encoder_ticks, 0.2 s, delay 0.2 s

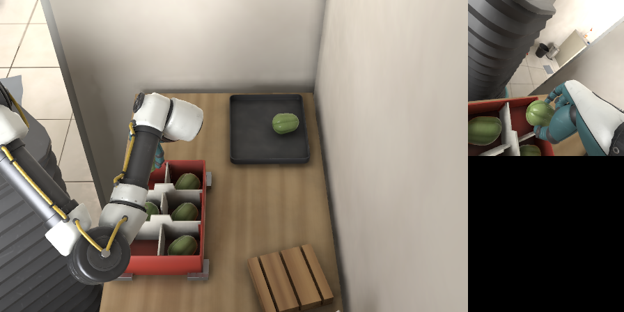R joints -2 54 130 94 -86 -56, 307 -232 142, 2 8 -100, -8 99 8, 30, tips 16 16 124, 15 77 125, 6 45 63, -10 42 56, -22 42 51. Torso joints 426. Base. Camera -179 -1008 1140, 47 47 -74, 71 -71 0
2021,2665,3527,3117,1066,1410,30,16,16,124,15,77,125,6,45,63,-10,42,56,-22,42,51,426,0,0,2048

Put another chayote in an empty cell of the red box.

1999,2625,3524,3090,1037,1370,15,16,29,122,17,64,123,6,45,63,-11,42,57,-21,41,52,426,0,0,2048
